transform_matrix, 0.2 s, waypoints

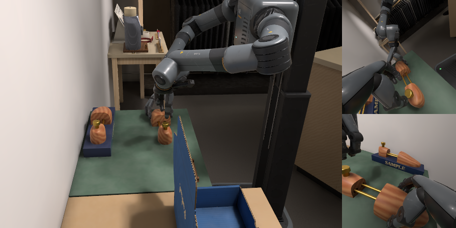R 461 42 29, -5 42 -91, 99 11 0, 76, tips 17 1 124, 28 93 125, 6 94 125, -17 93 121. L 442 211 133, 0 0 -100, -11 99 0, 43, tips 17 -17 123, 26 -76 125, 6 -77 124, -13 -40 66. Base. Camera 475 1337 703, -4 -89 -46, -100 4 2
right matrix: -0.095 0.994 -0.049 0.461 0.901 0.107 0.420 0.042 0.423 -0.004 -0.906 0.029; gripper: 0.076; thumb: 0.017 0.001 0.124; index: 0.028 0.093 0.125; middle: 0.006 0.094 0.125; ring: -0.017 0.093 0.121
left matrix: -0.994 -0.109 -0.001 0.442 -0.109 0.994 0.002 0.211 0.001 0.002 -1.000 0.133; gripper: 0.043; thumb: 0.017 -0.017 0.123; index: 0.026 -0.076 0.125; middle: 0.006 -0.077 0.124; ring: -0.013 -0.040 0.066
base: 0.000 0.000 0.000

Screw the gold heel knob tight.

right matrix: -0.076 0.996 -0.040 0.458 0.903 0.086 0.421 0.043 0.423 -0.004 -0.906 0.029; gripper: 0.061; thumb: 0.020 0.036 0.121; index: 0.032 0.074 0.125; middle: 0.005 0.083 0.124; ring: -0.022 0.088 0.121
left matrix: -0.994 -0.109 -0.001 0.441 -0.109 0.994 0.002 0.211 0.001 0.002 -1.000 0.133; thumb: 0.018 -0.017 0.123; index: 0.026 -0.077 0.125; ring: -0.013 -0.041 0.066
